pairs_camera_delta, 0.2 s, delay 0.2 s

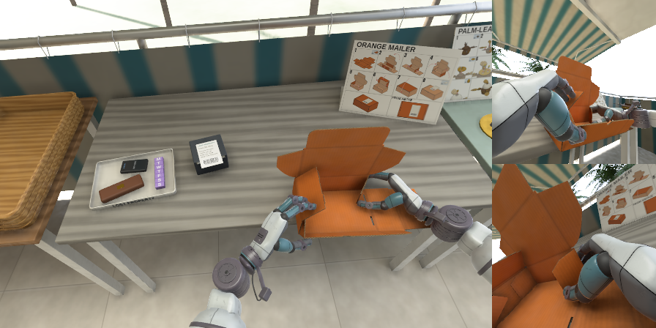R 379 92 912, -90 16 40, 2 -92 40, 56, tips 23 20 153, 30 96 155, 6 96 155. L 171 168 774, 88 -4 48, -2 99 12, 83, tips 21 -7 153, 30 -110 155, 6 -110 154. Base. Camera 1590, -4 -63 -78

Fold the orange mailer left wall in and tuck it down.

R: position x=+1 y=+6 z=+6 rotation rx=+0.8 ry=+0.5 rz=-0.8 grip=+8 thumb thumb_x=-18 thumb_y=-9 thumb_z=-1 index index_x=+0 index_y=-1 index_z=+0 middle middle_x=+0 middle_y=+0 middle_z=+0 | L: position x=+6 y=-28 z=+14 rotation rx=-4.1 ry=+0.6 rz=+6.4 grip=-1 thumb thumb_x=+0 thumb_y=-1 thumb_z=+0 index index_x=-1 index_y=+1 index_z=-1 middle middle_x=+0 middle_y=+0 middle_z=+0 | base forward=+0 left=+0 turn_left=+0.0
